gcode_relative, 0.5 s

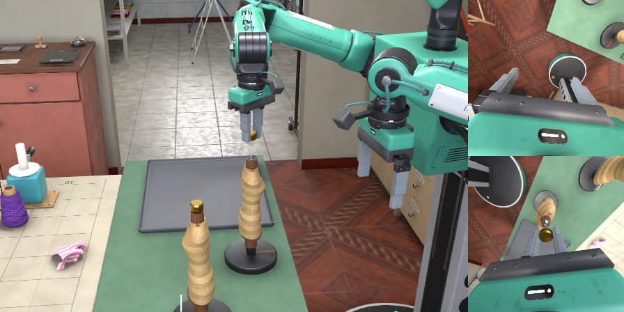R 556 38 1181, 0 0 -100, 87 50 0, 26. L 431 417 1227, 0 0 -100, 0 -100 0, 110. Base. Camera 906 1199 1714, -23 -87 -44, -97 26 -1

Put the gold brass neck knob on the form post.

T1 G91 G1 X1.1 Y-0.2 Z-34.2 A0.0 B0.0 C0.0 S8.9
T2 G91 G1 X0.0 Y0.4 Z-0.1
